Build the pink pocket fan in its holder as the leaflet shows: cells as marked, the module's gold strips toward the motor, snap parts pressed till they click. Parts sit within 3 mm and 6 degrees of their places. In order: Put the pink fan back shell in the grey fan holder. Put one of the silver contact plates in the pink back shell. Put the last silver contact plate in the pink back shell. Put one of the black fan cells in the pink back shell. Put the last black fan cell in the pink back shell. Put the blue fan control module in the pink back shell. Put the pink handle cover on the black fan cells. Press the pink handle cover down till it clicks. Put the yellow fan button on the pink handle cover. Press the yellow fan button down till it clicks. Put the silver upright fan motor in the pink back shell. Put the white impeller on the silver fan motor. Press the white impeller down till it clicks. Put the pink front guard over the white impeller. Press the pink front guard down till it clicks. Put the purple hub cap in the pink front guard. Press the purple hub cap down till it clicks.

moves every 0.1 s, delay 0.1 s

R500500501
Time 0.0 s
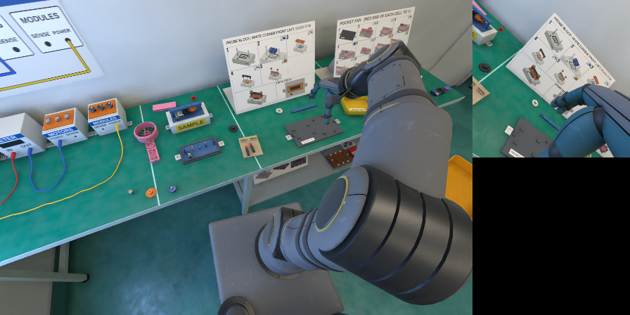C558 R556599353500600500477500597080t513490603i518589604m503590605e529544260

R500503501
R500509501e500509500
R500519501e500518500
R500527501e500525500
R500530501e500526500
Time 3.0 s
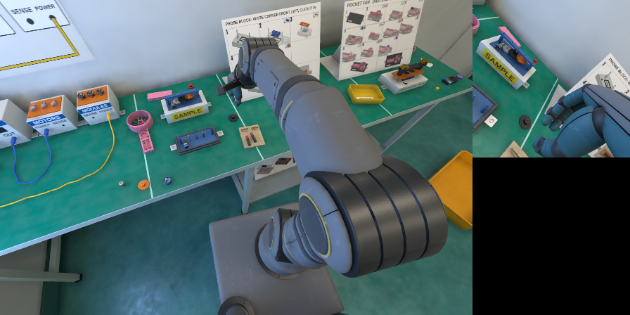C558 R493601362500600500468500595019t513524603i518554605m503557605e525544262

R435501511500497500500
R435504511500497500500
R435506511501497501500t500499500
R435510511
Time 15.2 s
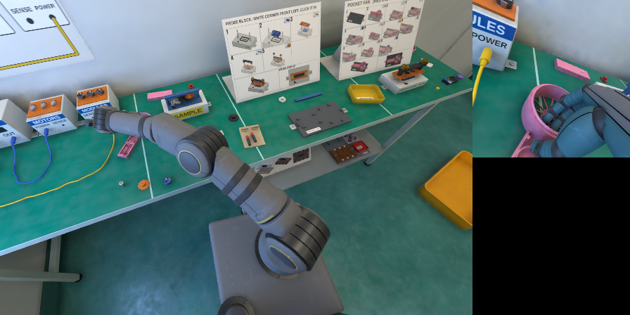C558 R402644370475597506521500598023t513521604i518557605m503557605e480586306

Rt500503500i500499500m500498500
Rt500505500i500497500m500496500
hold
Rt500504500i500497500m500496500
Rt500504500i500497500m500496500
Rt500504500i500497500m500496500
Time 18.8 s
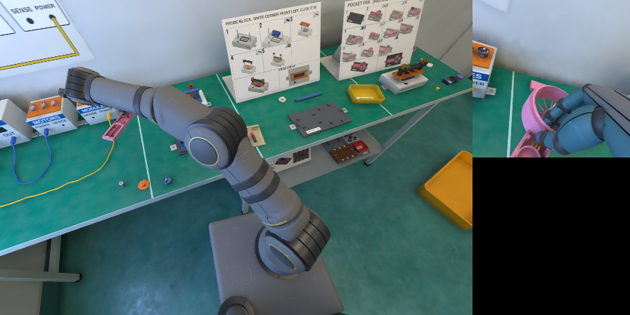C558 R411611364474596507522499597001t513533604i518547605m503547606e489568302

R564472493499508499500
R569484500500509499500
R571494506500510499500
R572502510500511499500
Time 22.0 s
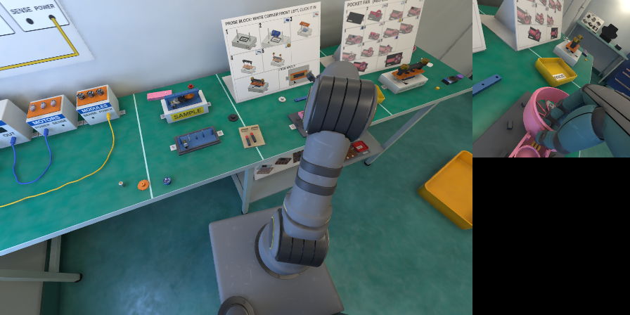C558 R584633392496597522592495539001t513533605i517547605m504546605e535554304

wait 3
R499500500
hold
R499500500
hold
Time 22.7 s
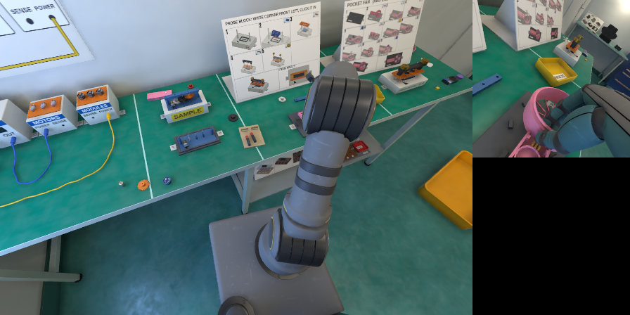C558 R583634392496597522592495539001t513533605i517547605m504546605e535554304

hold
R500503500502498501500
R500507499503497501500
R501511499504495502500
R501513500505494502500
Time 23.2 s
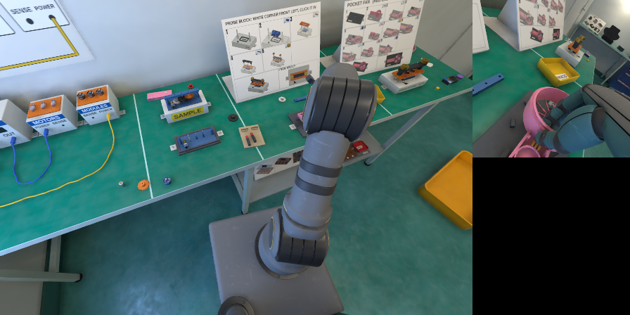C558 R583635392495597524591494541001t513533605i517547605m504546605e535554304

R501514500
R501512500
R500510500t498507497m500496498
R500508500
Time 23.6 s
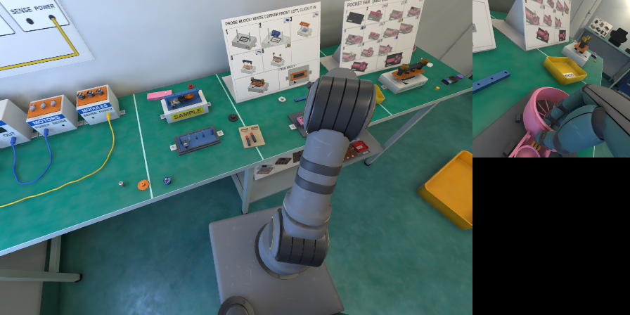C558 R583640392492596528589494545001t513533605i517547605m504546605e535555305

R500506500
R499505500
R500504500
hold
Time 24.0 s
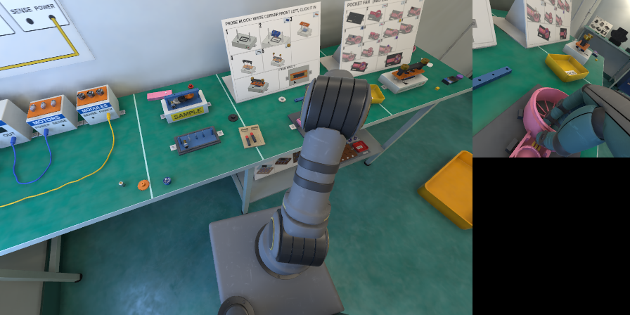C558 R583642392492596528589494545001t513532604i517547605m504546605e535555307

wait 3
Rt499504499i500498499m500498499
Rt499500500i500499500m500499500
Rt500499500i500501500m500501500
Rt500498500i500502500m500502500
Rt500498500i500503500m500503500
Rt500497500i500503500m500503500
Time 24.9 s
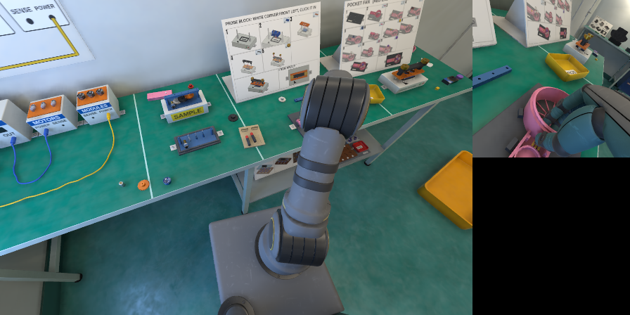C558 R583642392492596528589494545004t513531604i517548605m504547605e535556307

Rt500492500i500508500m500509500
Ri500506500
Ri500505500
Rt500497500
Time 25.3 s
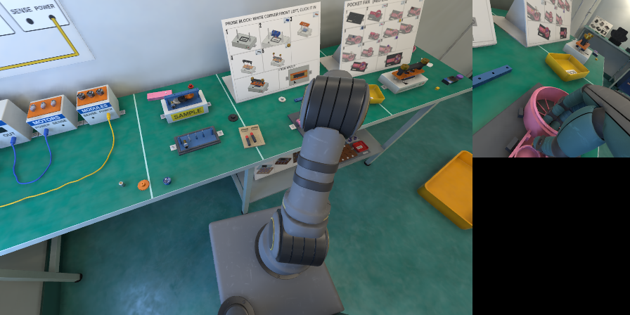C558 R583642392492596528589494545017t513525604i517555605m504554605e535556307

hold
hold
R500498500
R500494500
R500486500
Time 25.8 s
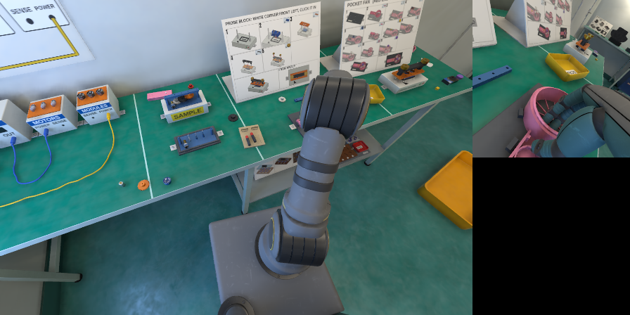C558 R583642392492596528589494545022t513522604i517557605m504557605e535556307

R500475500499500500500
R501470500495500499500
R502472499488500497500e510496491
R502480498483501495500
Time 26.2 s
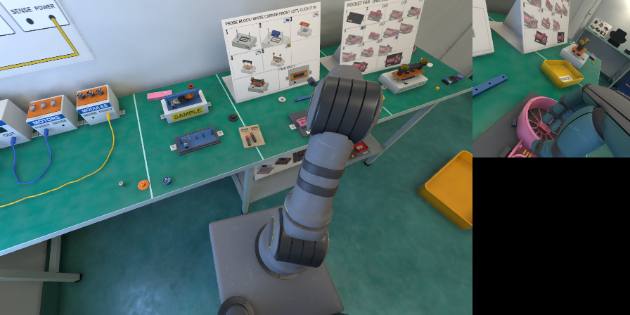C558 R584634391493597525589495545022t513522604i517557605m504557605e536553303

R502485498481501495500
R501489498484500496500
R500492499488500497500
R500495499493500498500
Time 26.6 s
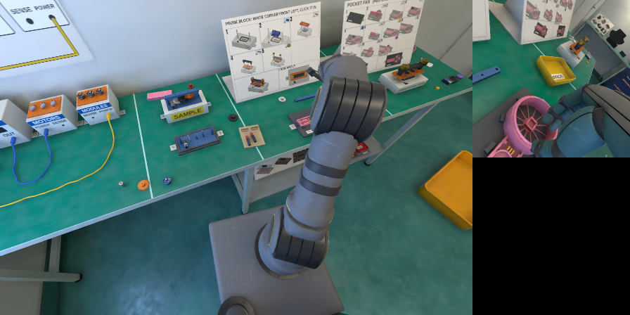C558 R584629390499600505589499545022t513522604i517557605m504557605e538554304

hold
hold
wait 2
R494500499500497500500t500505500i500496500m499496500
R486500498500492500500
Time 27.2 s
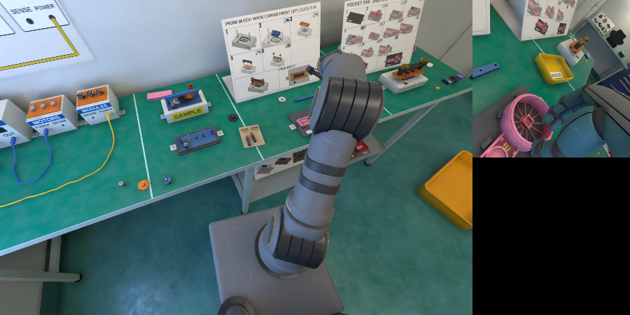C558 R584628390500600500589500545022t513522604i517557605m504557605e538555305

R472500495500484500500t500502500i500498500m500498500
R459500492500477500500t501511497i500494498m500497499
R447500490500471500500t500501500i500499500m500499500
R441500489500467500500t501509497i500495498m500497499
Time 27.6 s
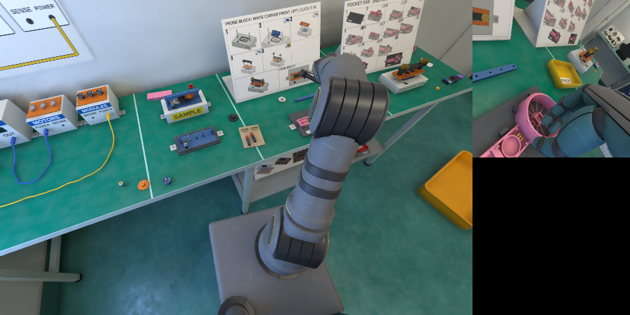C558 R576628388500600500581500558014t513527604i517553605m503553605e536552300

R438500488499465500500t502515494i500490497m500495498
R438500488499465500500t500496501i500501501m500500501
R438499488499465500500
R438500488500465501500
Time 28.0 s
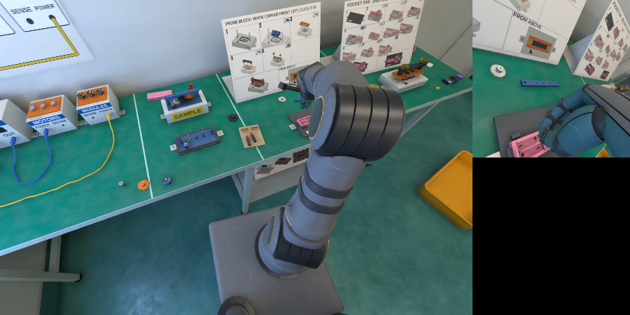C558 R555628384501600500552499586000t514537601i518547603m503549604e533547290

R437500489500465501500
R438500489500465501500
R440500490499466501500
R446500491499469501500
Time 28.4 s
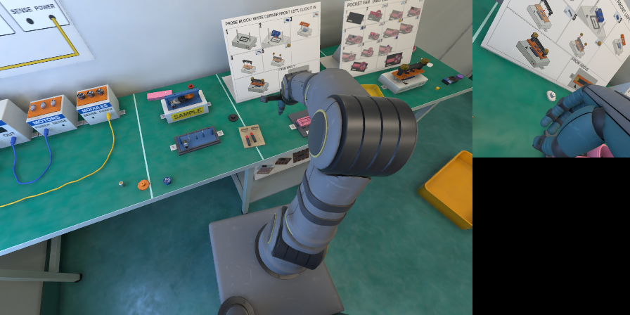C558 R534628380501600500512499599012t513526604i517552605m503552606e531545284

R458500493500476501500
R471500496500484501500
R485499498500491501500
hold
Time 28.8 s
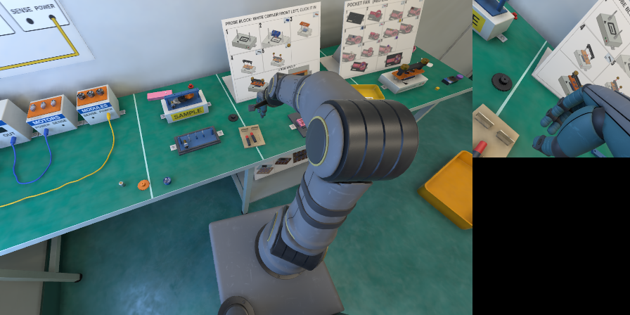C558 R518628377500600501481500598013t513526604i517552605m503552606e530545282

hold
hold
hold
R498506500
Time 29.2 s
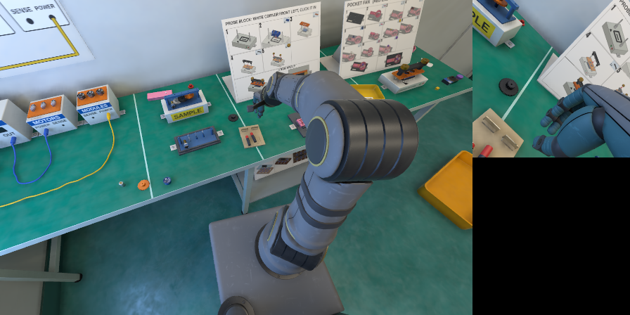C558 R516628377500600500477500597013t513526604i517552605m503552606e530545282

R497513499
R495525498
R494533498
R495535499
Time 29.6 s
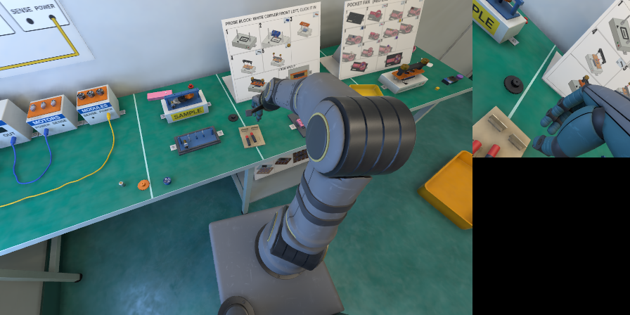C558 R515633376500600500477500597013t513526604i517552605m503552606e530545284

R497531500
R499523500
R500515500
R500508500
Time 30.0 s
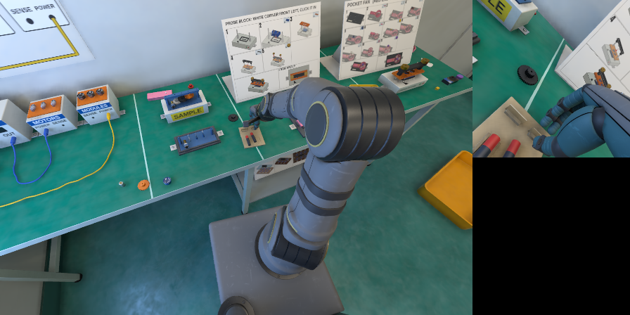C558 R514644376500600500477500597013t513526604i517552605m503552606e532547290

hold
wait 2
Rt500503500i500497500m500497500
Rt500505500i500495500m500494500
Rt500505500i500495500
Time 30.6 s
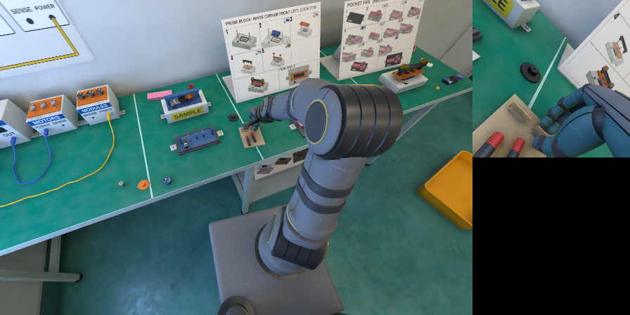C558 R514645376500600500477500597012t513526604i517552605m503552606e532548292

Rt500505500i500494500m500494500
Rt500504500i500494500m500494500
Rt500504500m500499500
Rt500505500
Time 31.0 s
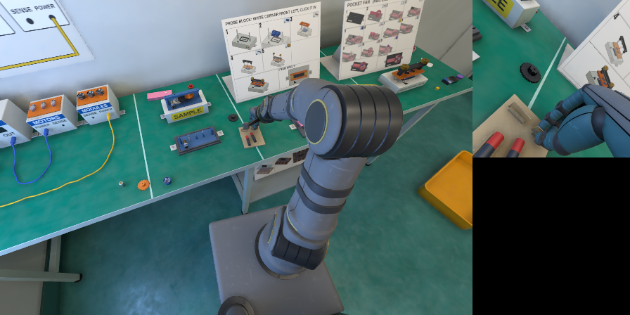C558 R514645376500600500478500597001t513532605i517545606m503546606e532547292

R501498499t500503499i500496499m500497498
R501493500t500506497i500494497m500495497
R501485500
R500476500t500508497i499493497m501495499
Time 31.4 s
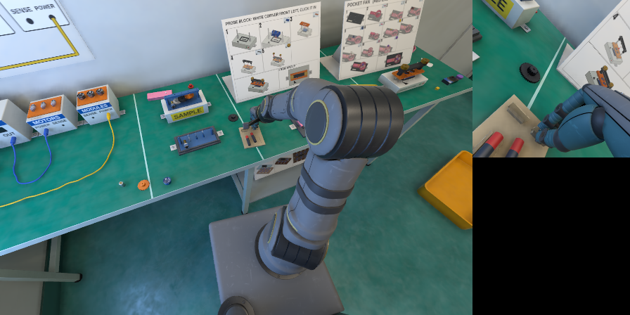C558 R514644376500600500478500597000t513533605i518543606m503544605e532547291

R500468500i499495499m501496500
R500463501
R500467501i500494498m500497499
R500475500
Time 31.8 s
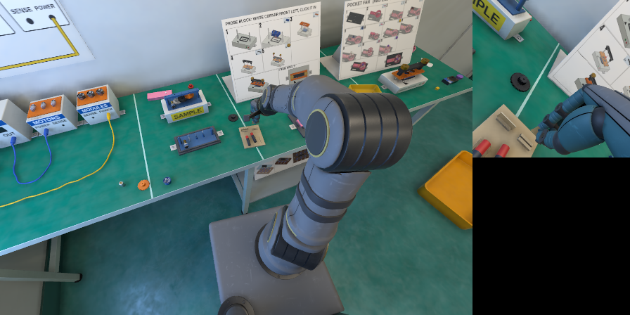C558 R514634376500600500478500597000t513533604i518543606m504542606e531545285

hold
R500494501
hold
hold
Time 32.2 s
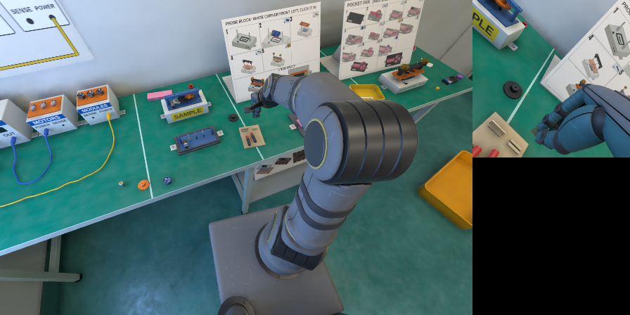C558 R514628376500600500478500597000t513533604i518542605m503542606e529545282

hold
R505500501500504499500
R511500502501510498500
R522501503501519497500
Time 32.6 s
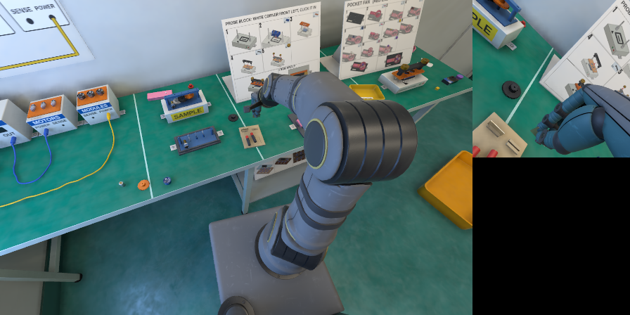C558 R515628376500600500480500598000t513533604i518542605m503542606e529545282

R530501504502527496500t501508497
R537500506503533495500
R541499507504537493500
R543498508504539492500
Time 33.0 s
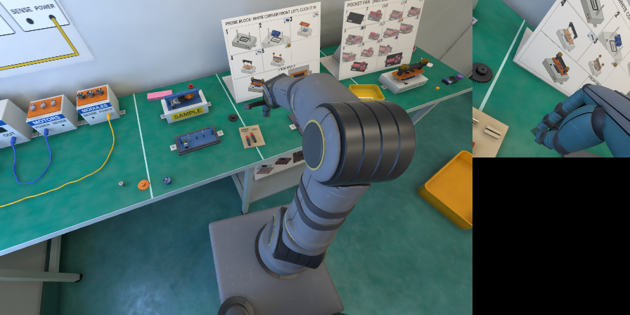C558 R525628377505600501511498599000t513533604i518542605m503542606e529545281

R544498509503539492500
R544499509502539492500
R544500509500539492500
R544500508499540492500e506513536
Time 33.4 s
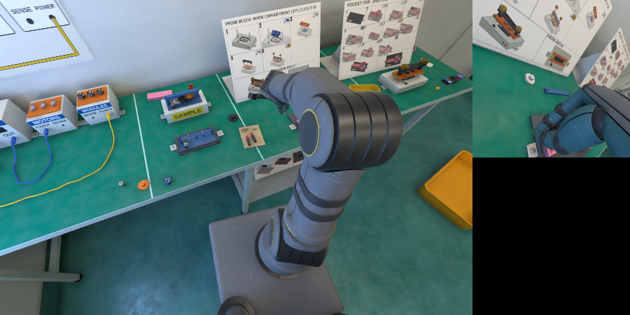C558 R540628380515599500554492584000t513533604i518542605m503542606e529546287

R543502508498539492500
R541509508498538493500
R537516507497533493500
R525521505498523495500
